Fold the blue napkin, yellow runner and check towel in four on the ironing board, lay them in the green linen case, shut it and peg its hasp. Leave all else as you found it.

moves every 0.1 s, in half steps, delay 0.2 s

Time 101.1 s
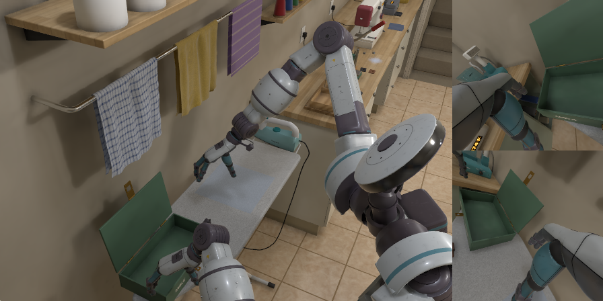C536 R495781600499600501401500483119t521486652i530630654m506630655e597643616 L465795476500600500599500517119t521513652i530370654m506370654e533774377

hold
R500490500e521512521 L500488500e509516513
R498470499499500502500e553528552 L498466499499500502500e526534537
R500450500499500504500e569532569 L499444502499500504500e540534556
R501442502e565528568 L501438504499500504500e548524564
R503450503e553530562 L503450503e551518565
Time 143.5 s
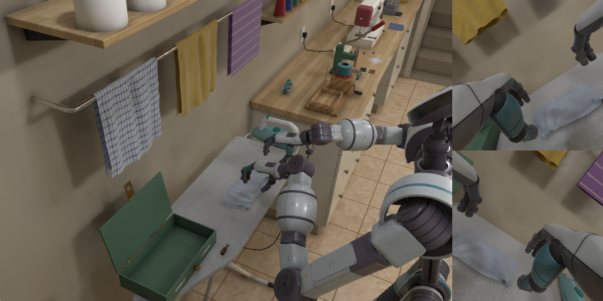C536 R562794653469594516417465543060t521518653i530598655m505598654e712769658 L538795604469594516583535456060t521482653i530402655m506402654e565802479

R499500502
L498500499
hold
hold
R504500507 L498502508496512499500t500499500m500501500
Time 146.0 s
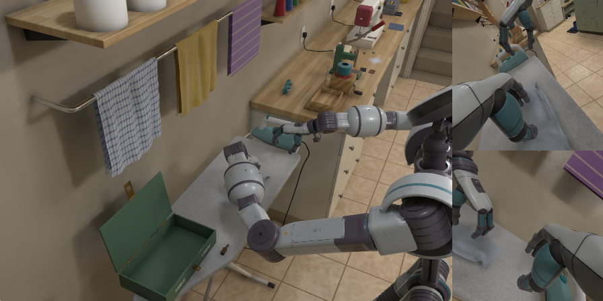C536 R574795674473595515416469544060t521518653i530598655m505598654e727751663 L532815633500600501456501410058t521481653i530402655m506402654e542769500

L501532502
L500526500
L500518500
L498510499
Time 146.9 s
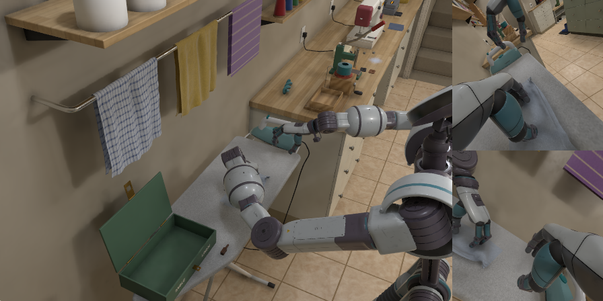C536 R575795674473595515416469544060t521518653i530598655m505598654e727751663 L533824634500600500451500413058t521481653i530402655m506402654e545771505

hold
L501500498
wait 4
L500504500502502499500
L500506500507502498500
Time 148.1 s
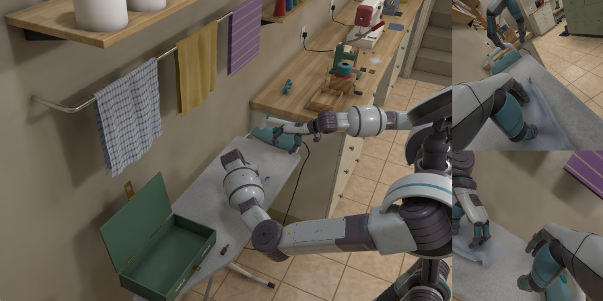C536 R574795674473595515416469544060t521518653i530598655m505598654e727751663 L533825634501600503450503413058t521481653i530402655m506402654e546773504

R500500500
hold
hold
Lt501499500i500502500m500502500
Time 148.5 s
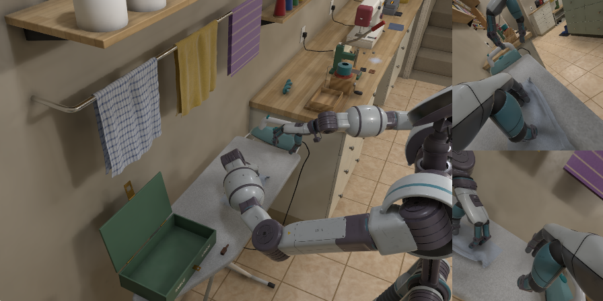C536 R575795674473595515416469544060t521518653i530598655m505598654e727751663 L533825634501600502450503413058t521481653i530402655m506402654e546773504

L501508502t500495500i500505500m500505500
L503508505i500505500
L502508507i500506500m500505500
L503508509i500506500m500505500
L503506509t500499500i500506500m500505500
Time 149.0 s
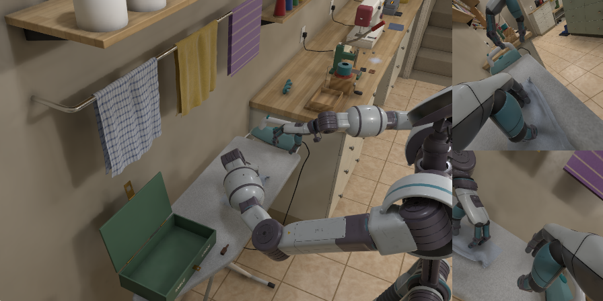C536 R575795674473595515416469544060t521518653i530598655m505598654e727751663 L533825634501600502450502413054t521482653i530407655m506407654e546773504

L503506509i500506500m500505500
L504506507i500506500m500505500
L504506507i500506500m500505500
L506506508t500497500i500506500m500505500
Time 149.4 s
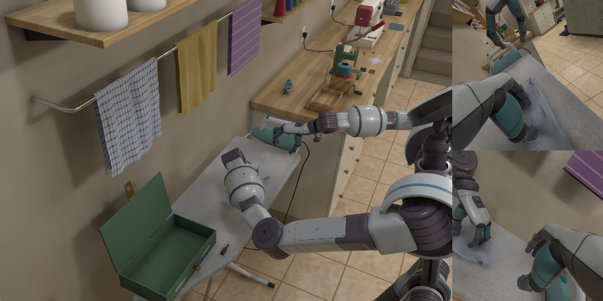C536 R575795674473595515416469544060t521518653i530598655m505598654e727751663 L533825635501600502450502413050t521484653i530414655m506413654e546772506

L506506508i500507500m500505500
R499502502 L504508507495500503500i500507500m500505500
L503508505490500505500i500507499m500505500
L499508502491500503500i500502499m500505500
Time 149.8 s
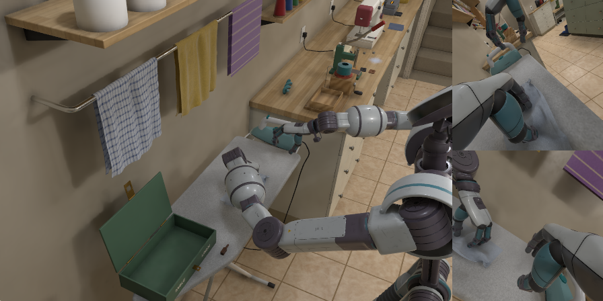C536 R575795674473595515416469544060t521518653i530598655m505598654e727751663 L534825637501600502450502413044t521485653i530422655m506420654e547772507

L497508495495500503500m500505500
L495508490m500505500
L493508489m500505500
L493510489i500500501m500505500
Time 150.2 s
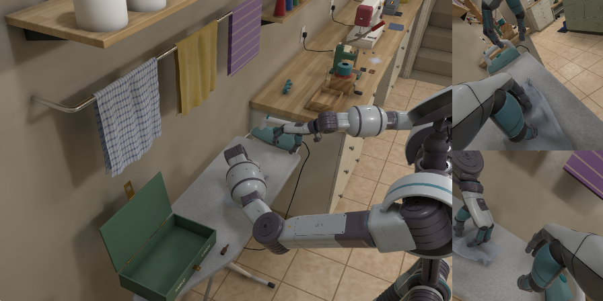C536 R575795674473595514416469544060t521518653i530598655m505598654e727751663 L535825637498600497450497413036t521482653i530424654m506426655e547770509

L495508490i500501500m500505500
L495510490i500501500m500505500
L494510492i500502499m500505500
L494510492m500505500
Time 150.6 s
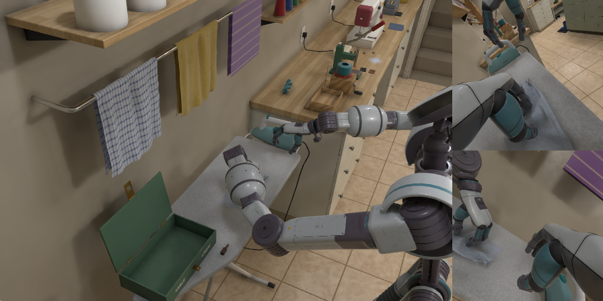C536 R575795674473595515416469544060t521518653i530598655m505598654e727751663 L534825636498600498450497413035t521482653i530421656m506432655e546771508

L495510490t500493500i500504499m500501500
L494508492502502499500t501484498i500510497m500502498
L495508494505502497500t502476496i500516496m500505497
Lt502473494i499518494m501508496
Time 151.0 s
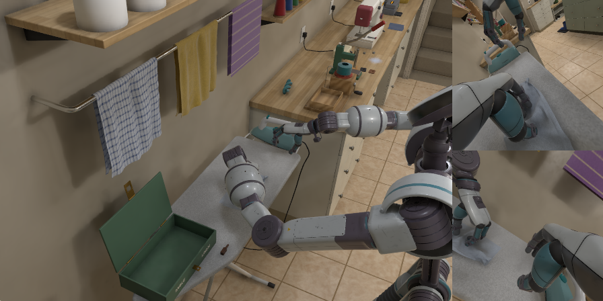C536 R575795674473595515416469544060t521518653i530598655m505598654e727751663 L533825634499600498450497413028t521478653i530421655m506437655e546771507

L501504498i499513496m501507497
L502504501t501488497i500508497m501506498
L500506500t501489497i500508498
Lt501488497i500510498
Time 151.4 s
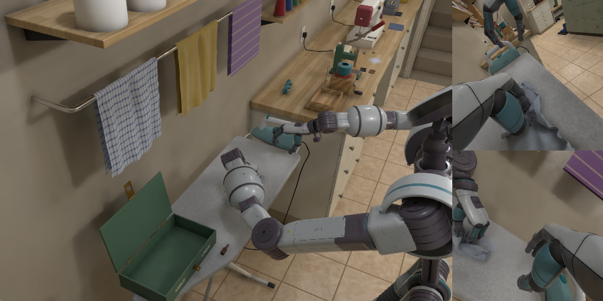C536 R574795674473595515416469544060t521518653i530598655m505598654e727751663 L533826634500600500450500414000t523456650i529437651m507443651e546772505

Lt501487496i499511497
Lt501485496i499511496
Lt501484495i499511496
Lt501483495
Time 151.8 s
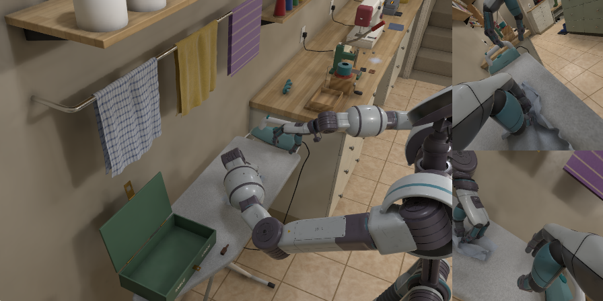C536 R575795674473595515416469544060t521518653i530598655m505598654e727751663 L533826634500600500450500414000t523457651i530438652m507444652e546772506

Li500512495
Lt501482494
L500500500i500512495
L500488500
L498476499
L498468499
L500470500
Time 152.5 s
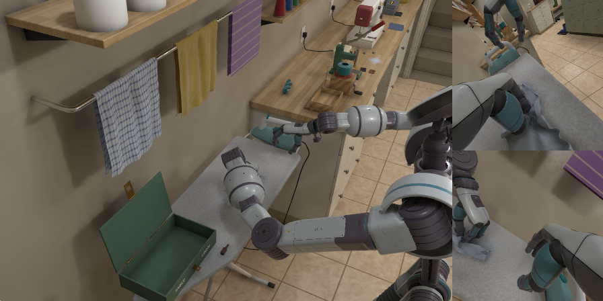C536 R574795674473595515416469544060t521518653i530598655m505598654e727751663 L533824634500600500450500414000t522458651i528439653m507444652e546772505

L502472501
L500480500
hold
L500500500
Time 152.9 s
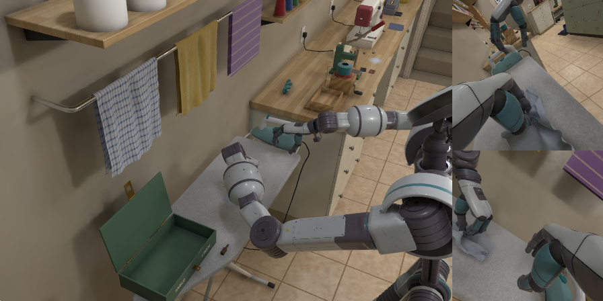C536 R575795674473595515416469544060t521518653i530598655m505598654e727751663 L533818634499600500450500414000t522458651i528439653m507444652e544770505

hold
hold
hold
hold
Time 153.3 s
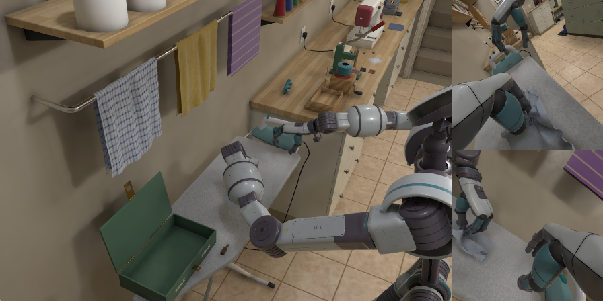C536 R575795674473595515416469544060t521518653i530598655m505598654e727751663 L533817634500600500450500414000t522458651i528439653m507444652e544769505

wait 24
L498480499
L498460501
L497448503
L499452502
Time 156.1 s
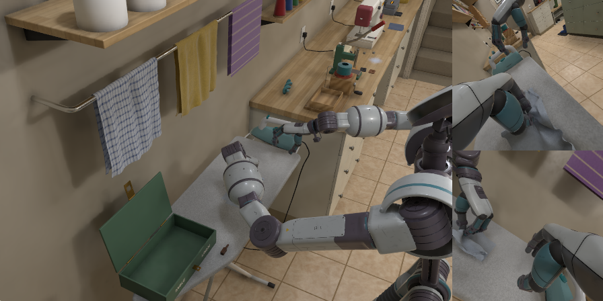C536 R575795674473595515416469544060t521518653i530598655m505598654e727751663 L533816634500600500450500414000t522458651i528439653m507444652e544769505

L498450501
L495452503
L498470501
hold
